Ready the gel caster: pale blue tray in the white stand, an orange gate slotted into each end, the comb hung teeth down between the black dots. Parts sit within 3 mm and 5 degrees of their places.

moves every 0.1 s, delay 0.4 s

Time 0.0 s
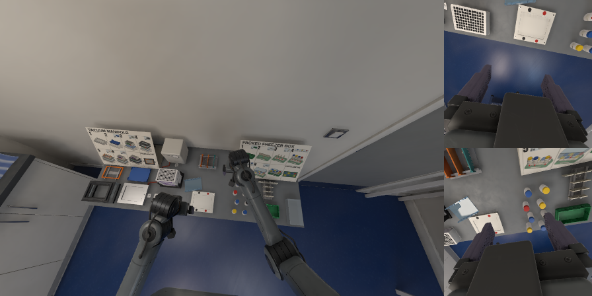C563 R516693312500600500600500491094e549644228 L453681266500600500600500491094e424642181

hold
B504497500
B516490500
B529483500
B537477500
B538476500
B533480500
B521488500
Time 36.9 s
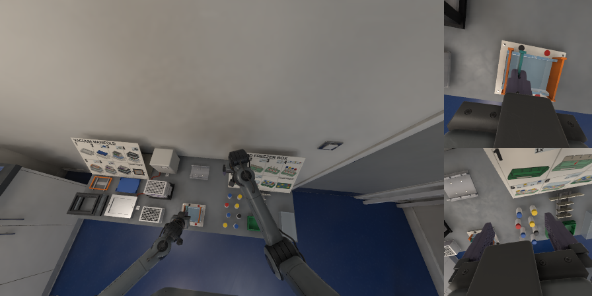C563 R517695312500600500600500490094e550647228 L446744264503593538600500490003e400639187

L500503503
L500503503498500501500
L500504502497500501500
L500505501495500500500
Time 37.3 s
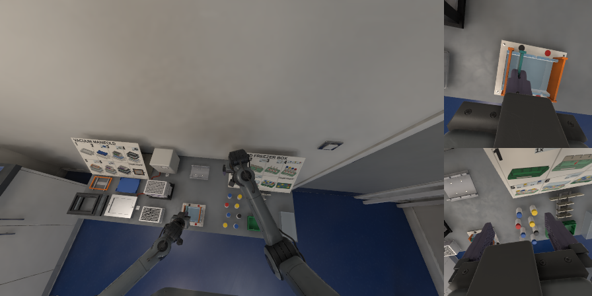C563 R517695312500600500600500490094e550647228 L446745264504592539600500490003e401639187

L500506501494500500500
L500504500496500501500
hold
L500501500500500500500
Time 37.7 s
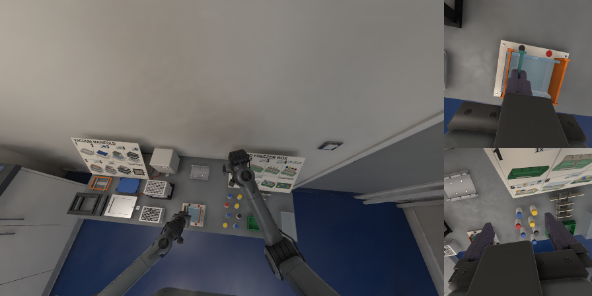C563 R517695312500600500600500490094e550647228 L446747265503593535600500490003e402640188

hold
hold
L500501500500500500510
L500501500500500500508
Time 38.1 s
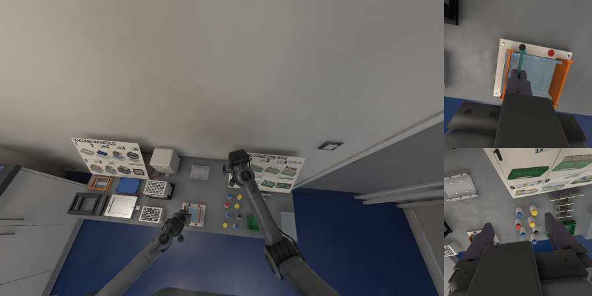C563 R517695312500600500600500490094e550647228 L446748265502595530600500490003e403641190

hold
hold
hold
hold
L500499499
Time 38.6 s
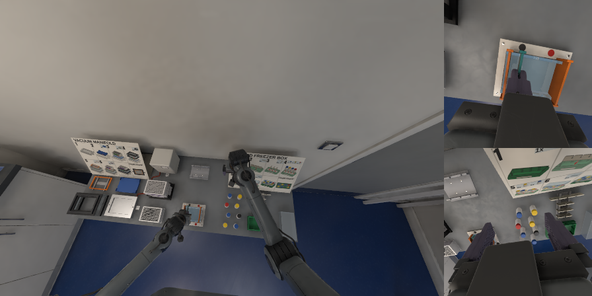C563 R517695312500600500600500490094e550647228 L446748265503596529600500490004e403641190

L500492499
L500484500
L499483500
L499486500
L500492500
hold
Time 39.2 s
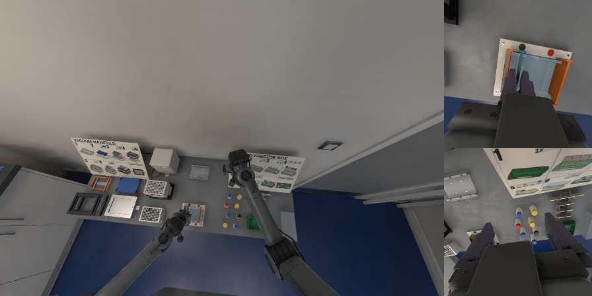C563 R517695312500600500600500490094e550647228 L446747265503596529600500490011e403641190

hold
hold
L500489500500500500540
L500477500500500500540
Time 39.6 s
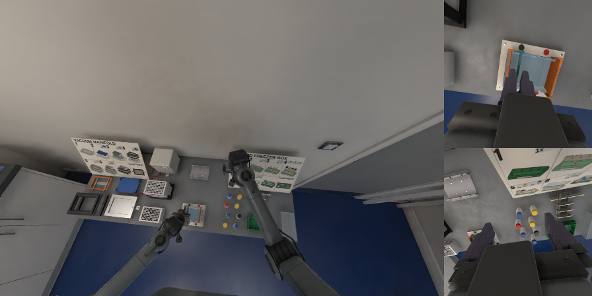C563 R517695312500600500600500490094e550647228 L446741265503596529600500490011e400639188

L499471500500500500540
L500470499500500500540
L500474500500500500540
L500480500500500500540
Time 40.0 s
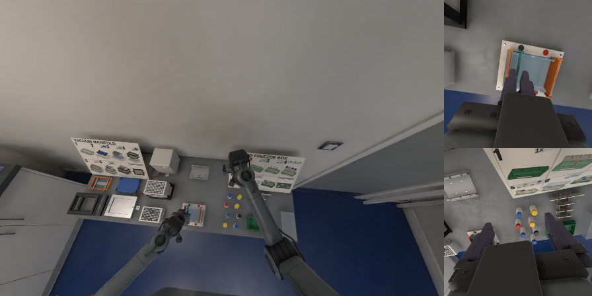C563 R518695312500600500600500490094e550647228 L447739265503596529600500490011e400638187

L500489500500500500540
L500497500500500500540
L500500500500500500529
hold
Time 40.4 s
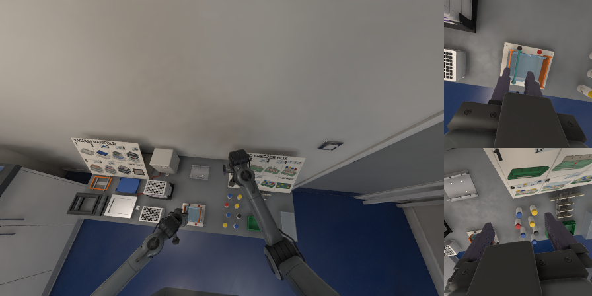C563 R517695312500600500600500490094e550647228 L446726265503596529600500490036e396635184

hold
hold
hold
hold
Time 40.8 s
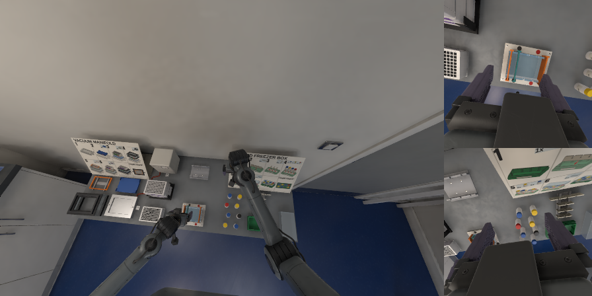C563 R517695312500600500600500490094e550647228 L446723265503596529600500490094e395634183

hold
hold
hold
hold
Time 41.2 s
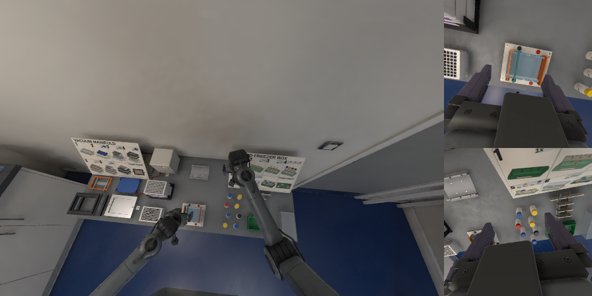C563 R517695312500600500600500490094e550647228 L446724265503596529600500490094e395634183

hold
hold
hold
hold
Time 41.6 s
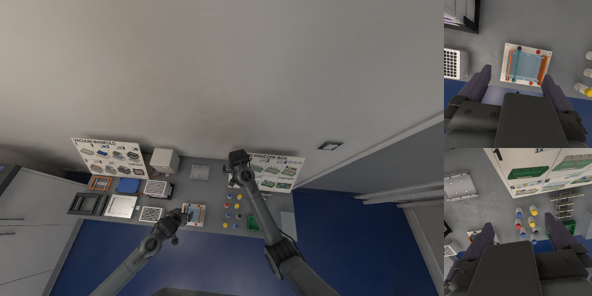C563 R517695312500600500600500490094e550647228 L446724265503596529600500490094e395634183

done
